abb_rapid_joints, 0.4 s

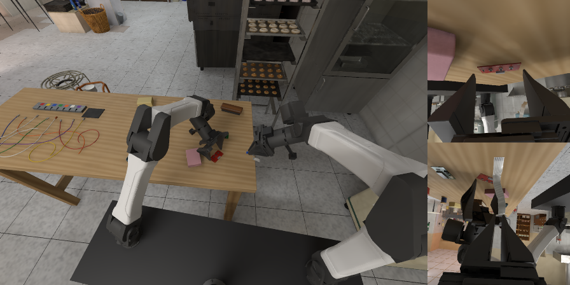R joints 20 10 103 40 41 -57, 391 -71 129, 3 81 -59, -100 3 -1, 11. L joints 20 46 69 76 47 -106, 434 76 21, -36 -60 -72, 86 -51 0, 75. Camera 27 12 648, 59 10 -80, 16 -99 0
T_ROB_R: MoveAbsJ [19.6,9.6,103.3,40.0,41.1,-56.8], vmax, fine, tool0;
T_ROB_R: g_MoveTo 10.5;
T_ROB_L: MoveAbsJ [19.6,45.8,68.7,76.1,46.8,-105.7], vmax, fine, tool0;
T_ROB_L: g_MoveTo 75.0;

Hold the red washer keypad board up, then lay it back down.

T_ROB_R: g_MoveTo 9.2;
T_ROB_L: MoveAbsJ [19.7,46.5,69.2,75.6,46.8,-105.7], vmax, fine, tool0;
T_ROB_L: g_MoveTo 74.5;
